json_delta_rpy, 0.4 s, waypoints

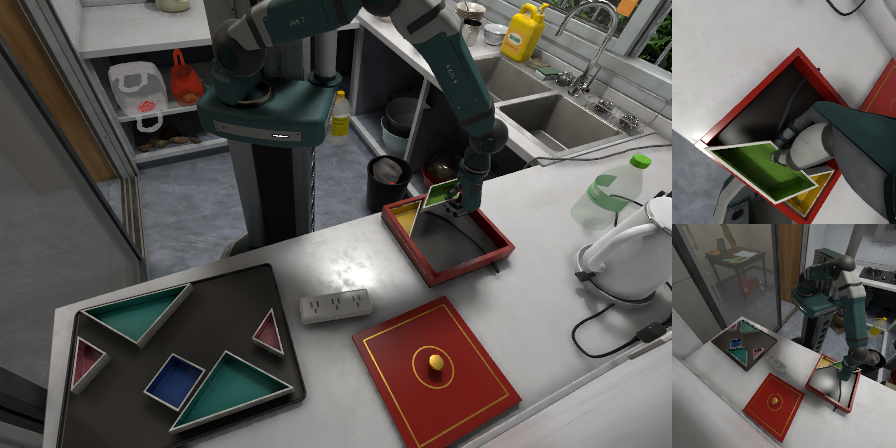R 115 552 851, -50 -33 -80, 67 44 -60, 1, tips 15 38 125, 21 55 125, 4 54 125. Base. Camera 809 308 1494, -65 -6 -76, -15 99 5

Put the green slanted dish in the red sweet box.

{"arm": {"position": {"x": 0.7, "y": 0.1, "z": -27.6}, "rotation": {"roll": 0.1, "pitch": 0.0, "yaw": 0.0}, "grip": 0.00, "thumb": {"thumb_x": 0.7, "thumb_y": 5.1, "thumb_z": -1.8}, "index": {"index_x": -0.3, "index_y": -3.9, "index_z": -1.3}, "middle": {"middle_x": 0.1, "middle_y": -2.2, "middle_z": -1.1}}, "base": {"forward": 0.3, "left": 0.0, "turn_left": 0.0}}
